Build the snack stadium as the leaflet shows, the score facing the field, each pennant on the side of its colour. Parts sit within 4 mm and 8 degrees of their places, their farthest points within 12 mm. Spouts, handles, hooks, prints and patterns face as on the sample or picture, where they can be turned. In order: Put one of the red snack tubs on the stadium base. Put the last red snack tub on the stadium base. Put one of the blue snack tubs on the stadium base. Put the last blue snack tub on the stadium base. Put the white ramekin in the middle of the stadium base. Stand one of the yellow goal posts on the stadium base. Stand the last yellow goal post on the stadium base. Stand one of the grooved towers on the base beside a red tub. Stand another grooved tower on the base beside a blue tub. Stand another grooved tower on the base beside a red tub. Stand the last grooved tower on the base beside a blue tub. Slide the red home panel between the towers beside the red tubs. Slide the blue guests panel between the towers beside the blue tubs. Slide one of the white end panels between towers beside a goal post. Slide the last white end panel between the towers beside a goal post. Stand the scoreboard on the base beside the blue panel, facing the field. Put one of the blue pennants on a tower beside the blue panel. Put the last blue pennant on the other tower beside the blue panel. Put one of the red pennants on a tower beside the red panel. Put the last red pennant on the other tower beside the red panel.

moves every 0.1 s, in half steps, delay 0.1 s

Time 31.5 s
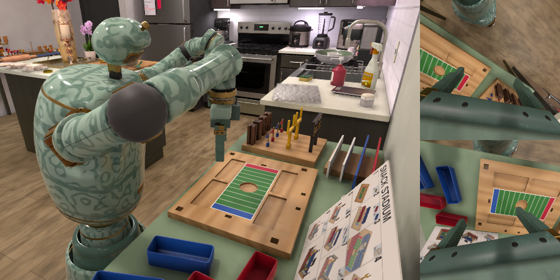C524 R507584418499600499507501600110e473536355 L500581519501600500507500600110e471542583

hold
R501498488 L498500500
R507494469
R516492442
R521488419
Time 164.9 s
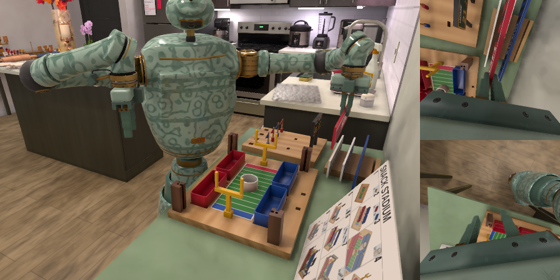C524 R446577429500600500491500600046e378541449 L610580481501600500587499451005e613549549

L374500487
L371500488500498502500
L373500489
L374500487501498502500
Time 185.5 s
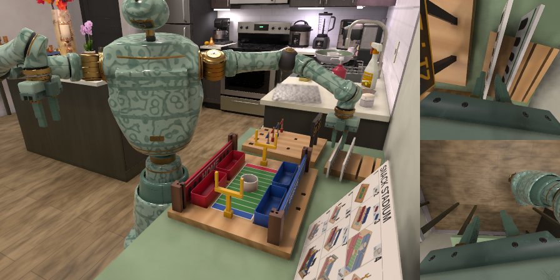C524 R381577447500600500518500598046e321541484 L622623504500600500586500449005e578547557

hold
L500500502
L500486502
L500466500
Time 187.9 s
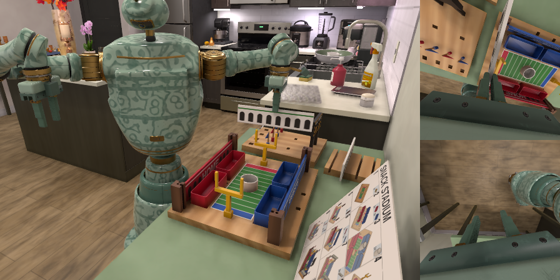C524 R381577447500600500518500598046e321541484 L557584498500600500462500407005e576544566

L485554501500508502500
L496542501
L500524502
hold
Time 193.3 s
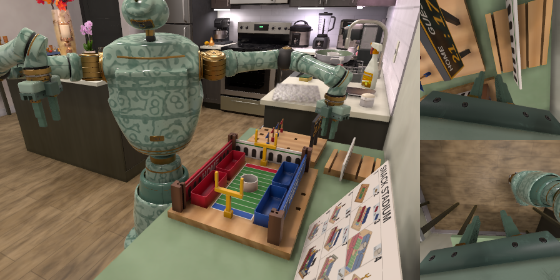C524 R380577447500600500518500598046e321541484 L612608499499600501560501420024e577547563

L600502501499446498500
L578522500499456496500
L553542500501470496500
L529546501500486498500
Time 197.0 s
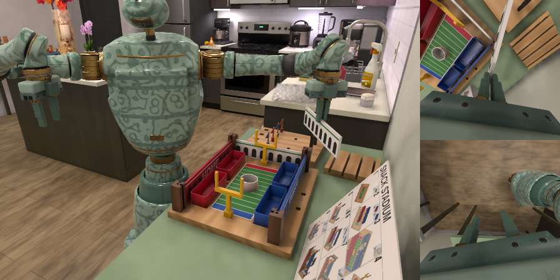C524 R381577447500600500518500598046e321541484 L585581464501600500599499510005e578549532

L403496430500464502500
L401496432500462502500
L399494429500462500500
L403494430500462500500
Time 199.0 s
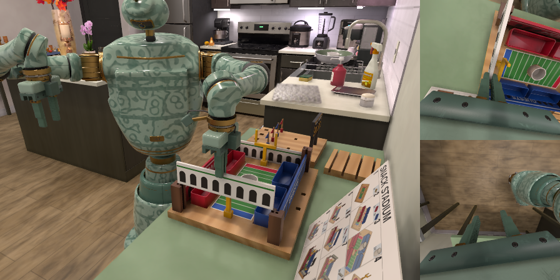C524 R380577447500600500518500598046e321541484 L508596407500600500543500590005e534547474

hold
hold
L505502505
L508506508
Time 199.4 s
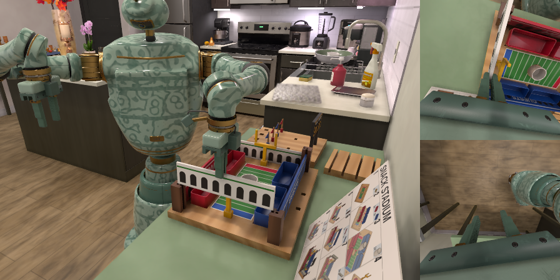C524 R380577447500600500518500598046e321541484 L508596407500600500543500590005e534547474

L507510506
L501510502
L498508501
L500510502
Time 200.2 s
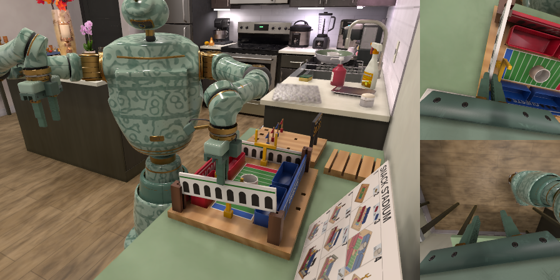C524 R380577447500600500518500598046e321541484 L509602408500600499543500590006e536550475

L501552502
L500550502
L500548502
L500562500
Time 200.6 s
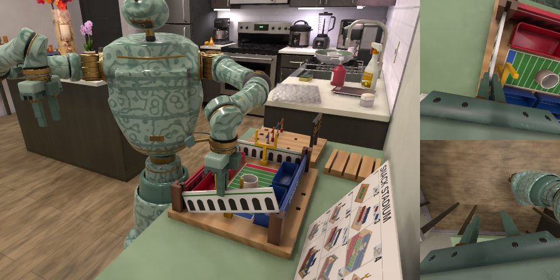C524 R380577447500600500518500598046e321541484 L509611408500600499543501590006e536555475

L502560500
L502546500
L502528500
hold
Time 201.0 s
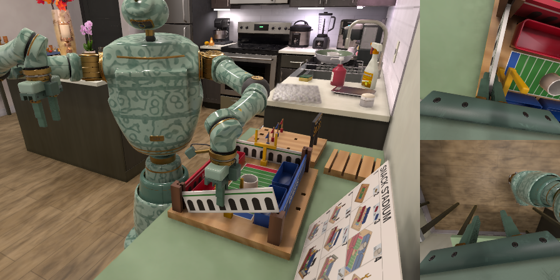C524 R380577447500600500518500598046e321542484 L509619408500600499543501590006e535559475

hold
hold
L501500502
L502482500
L500462500
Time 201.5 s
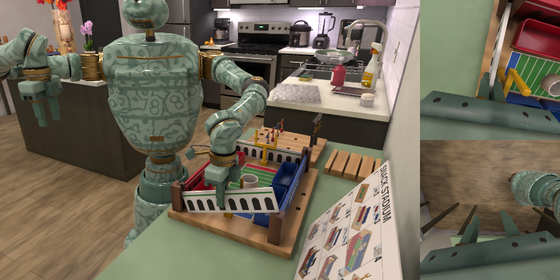C524 R380577447500600500518500598046e321542484 L509619408500600499543501590006e535559475

L498450501
L500448502
L502450500
L500452500
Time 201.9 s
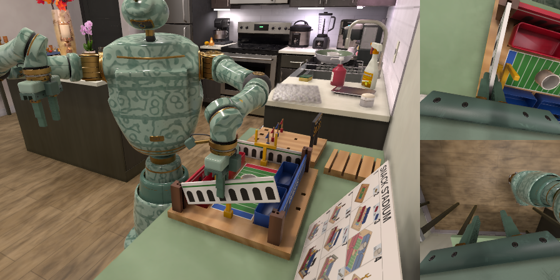C524 R380577447500600500518500598046e321541484 L509610408500600499543501590006e536555475

L500450502
L500452502
L500456500501500502500
L496478499506500510500
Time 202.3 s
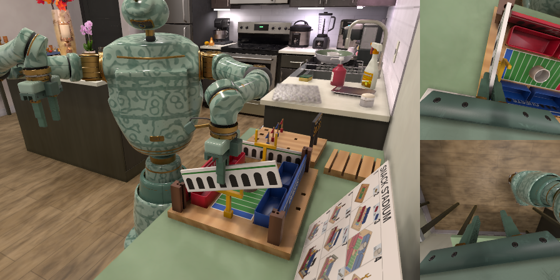C524 R380577447500600500518500598046e321541484 L509599408500600499543501590006e536549475

L490502500510500519500
L488522499514500528500
L488530497516500530500
L486530497514500528500
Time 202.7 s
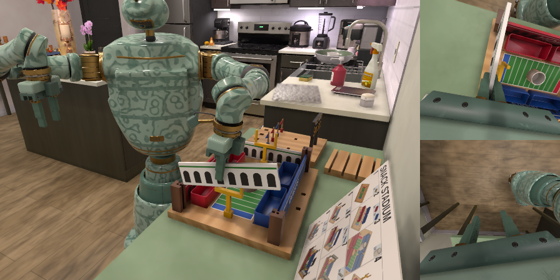C524 R380577447500600500518500598046e321541484 L507599408487599507543500590005e533550474

L488522497511500523500
L494512501507500514500
hold
hold
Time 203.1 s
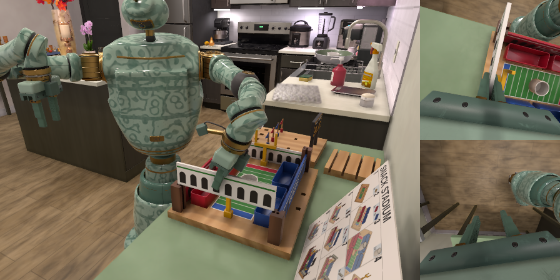C524 R380577447500600500518500598046e321541484 L505604407470594515543499590005e526554471

hold
hold
L500504500
L500510502
L500510502
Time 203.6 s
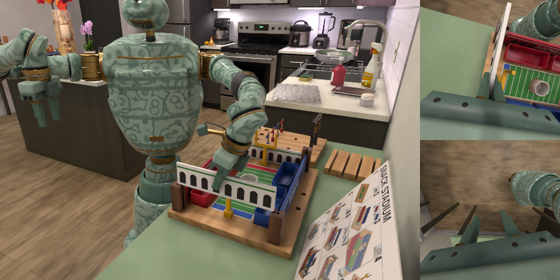C524 R380577447500600500518500598046e321541484 L505604407470594515543499590005e526554471

L501506502
L500504502
L500504502
hold
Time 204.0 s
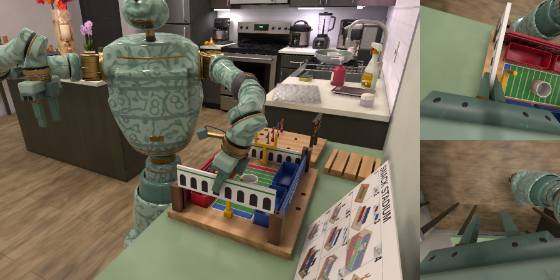C524 R380577447500600500518500598046e321541484 L505606407470594515543499590005e526555471

L500502500500500500515
hold
hold
hold
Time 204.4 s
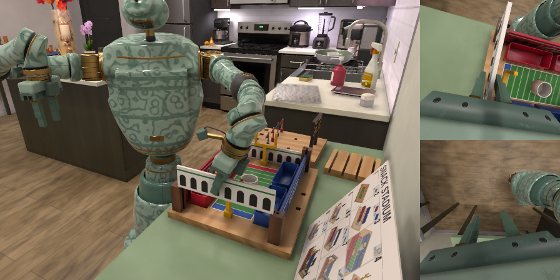C524 R380577447500600500518500598046e321541484 L505607407470594515543499590021e526556471

L501496502
L504488501494500488500
L507478497489500479500
L509472496486500472500
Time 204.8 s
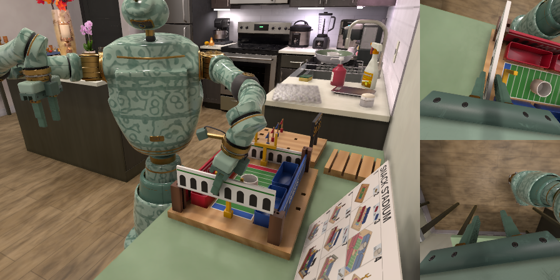C524 R380577447500600500518500598046e321541484 L506606407473595514543499590021e527555471

L511472496484500470500
L511474496486500472500
L509476498487500476500
L504484499493500486500
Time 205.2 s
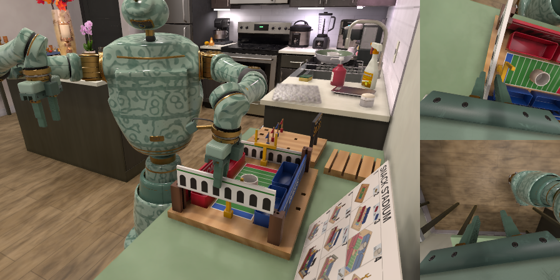C524 R380577447500600500518500598046e321541484 L508600406494600503543500590021e532550473

L502494500
hold
L502500500500500500479
hold
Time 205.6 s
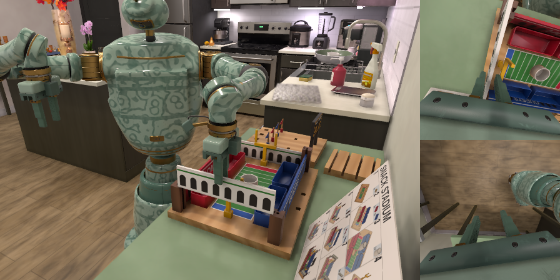C524 R380577447500600500518500598046e321541484 L508599406500600500543500590021e533549473

L500498502
hold
hold
L501490502
L501484504
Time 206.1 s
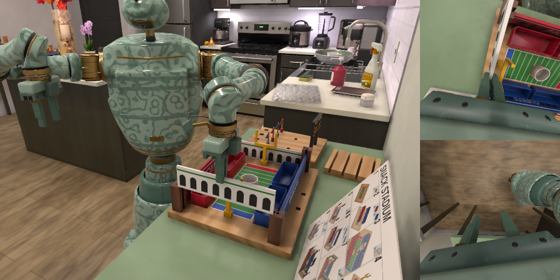C524 R380577447500600500518500598046e321541484 L508599406500600500543500590005e533549473

L504486511
L505494515
L504498511
L503498505
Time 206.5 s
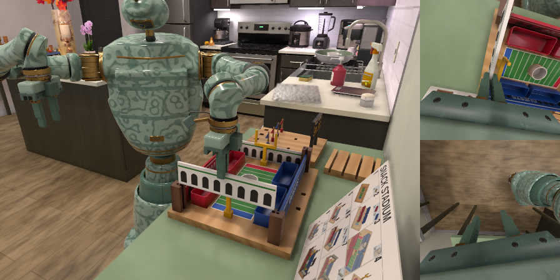C524 R380577447500600500518500598046e321541484 L509596408500600500543500590005e535547475

hold
hold
L500502500
L500508500
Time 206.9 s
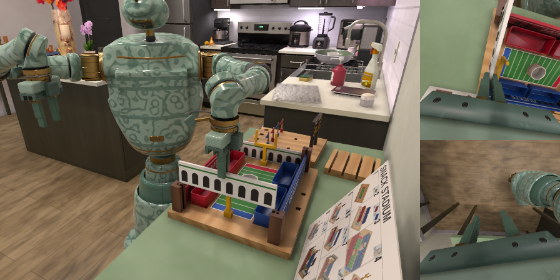C524 R380577447500600500518500598046e321541484 L510596408500600500543500590005e536547475

L500508500
L500506500
L500506502
L500508502
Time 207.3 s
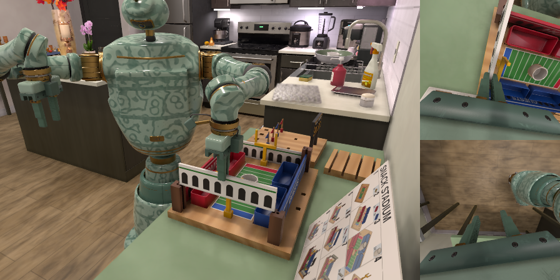C524 R380577447500600500518500598046e321541484 L510598408500600500543500590005e535548475

L500508500
L500506500
L500504502
hold
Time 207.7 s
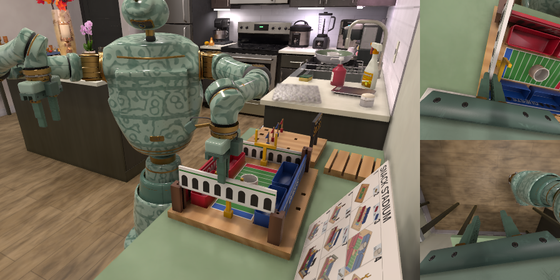C524 R380577447500600500518500598046e321541484 L509600408500600500543500590005e535549475

hold
hold
L500514500
L500530500
L500542502
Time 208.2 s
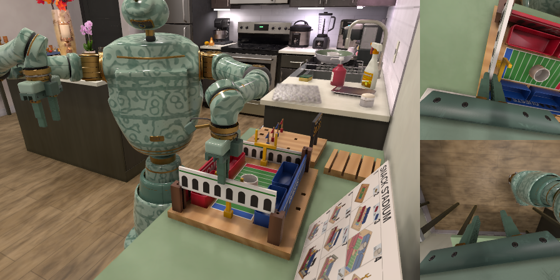C524 R380577447500600500518500598046e321541484 L510602408500600500543500590005e536550475

L500544502
L501546502
L500544502
L500542502
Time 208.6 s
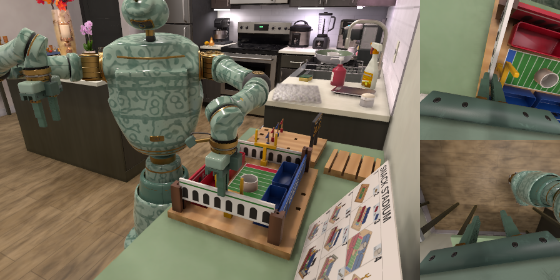C524 R380577447500600500518500598046e321541484 L510611408500600500543500590005e535556475

L500538500
L500528500
L501518502
L500508502
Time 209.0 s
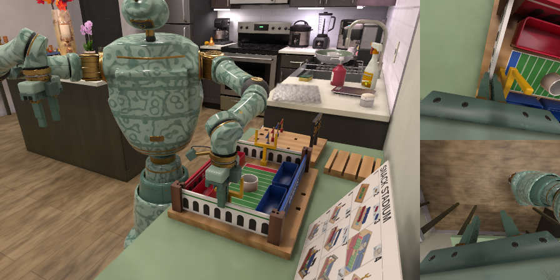C524 R380577447500600500518500598046e321541484 L510620408500600500543500590005e535560475

hold
hold
R509498488
R519494472 L500500500500500500510
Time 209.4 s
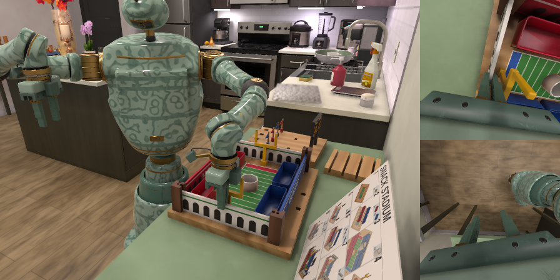C524 R380577447500600500518500598046e321541484 L509621408500600500543500590005e535560475

R530492450
R538490433 L502496500
R547490423 L501480502
R550488417 L500458502
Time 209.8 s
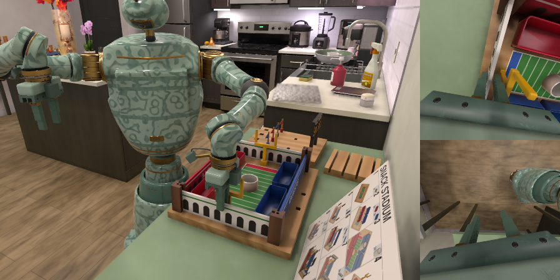C524 R386576437500600501518499598046e329539477 L510621408500600500543500590015e534560475

R549490421 L500432502
R540496433 L500414500
R527508457 L500404500
R511518480 L500406502
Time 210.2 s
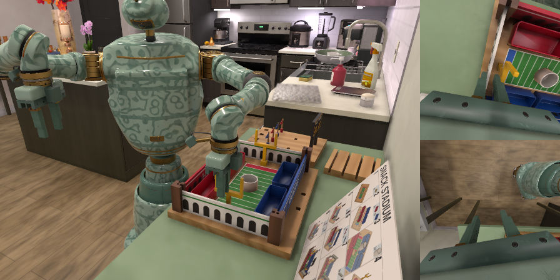C524 R396574420500600501518499598046e344536467 L510607408500600500543500590015e536554475

R501514494 L500424502
R500504500 L498448501
L500474500
hold
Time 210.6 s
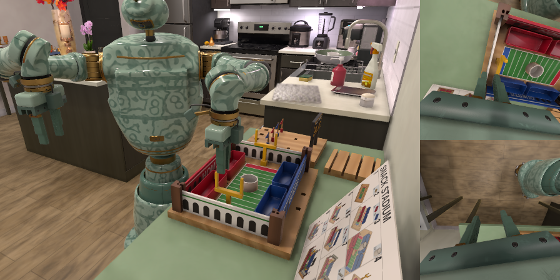C524 R398577417500600500518500598046e346538466 L509591408500600500543500590015e535545475

hold
hold
B500500501
B500500506
B500501513
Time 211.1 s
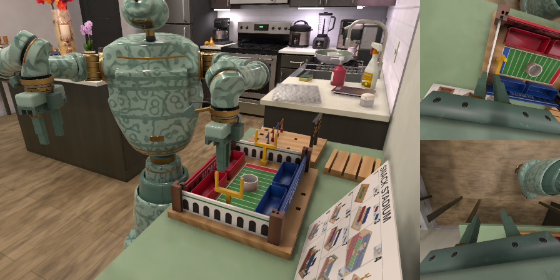C524 R398577417500600500518500598046e346538466 L510590408500600500543500590015e535545475

B501501520
B501501527
B501502533
L500498502 B501502539
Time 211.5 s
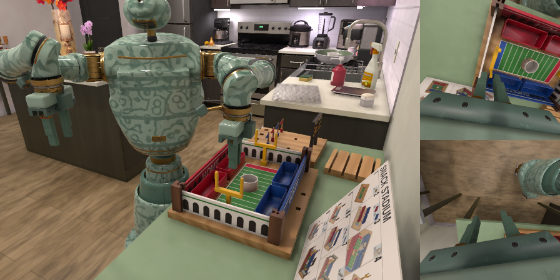C524 R407577415500600500512500599046e352538460 L519590412500600500538500593015e540545480

B502503546
B502503552
B502503556
B502503561
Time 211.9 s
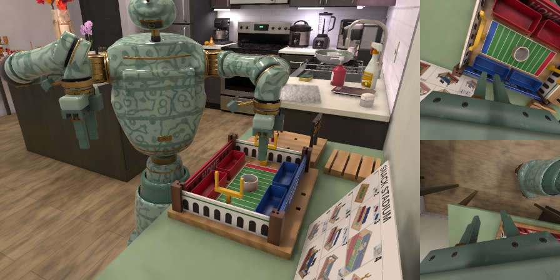C524 R428577411500600500498500600046e368538449 L539590423500600500525500597015e551545494

B502504565
B502504571
B502504573
B503504576
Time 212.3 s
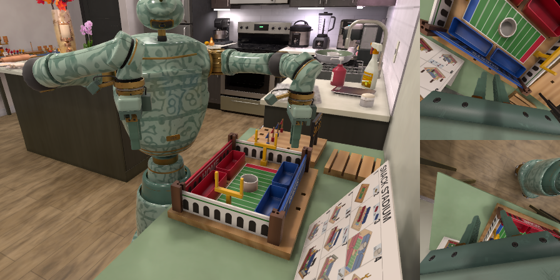C524 R459577411500600500479500598046e393538436 L566590445500600500505500600015e563545517

B503504579
B502504582
B502505584
B503505583
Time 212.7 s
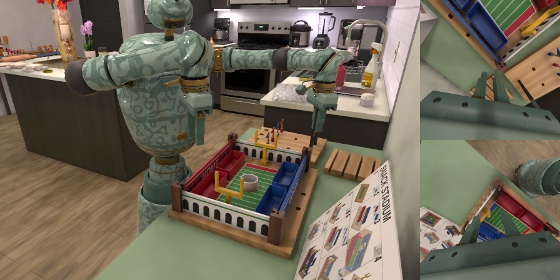C524 R496577419500600500456500590046e425538428 L591590478500600500481500598015e572545547

B503505586
B503505586
B503505584
B502504582
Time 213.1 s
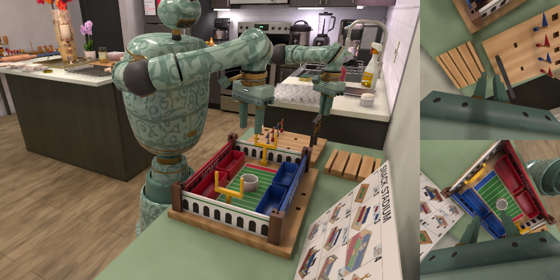C524 R532577438500600500435500576046e462538428 L610590518500600500457500590015e573545580

B502504581
B503504578
B503504575
B502504571
